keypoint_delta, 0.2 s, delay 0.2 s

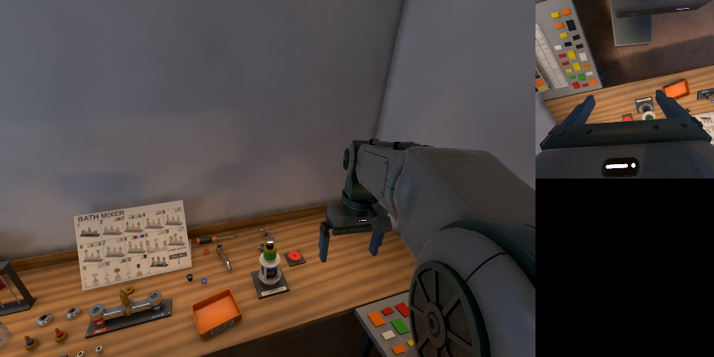R 182 390 402, 0 100 0, -99 0 -16, 110. Base. Camera 839, 0 45 89, 100 0 0

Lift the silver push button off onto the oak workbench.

R488506520499500505501500496 B500500500
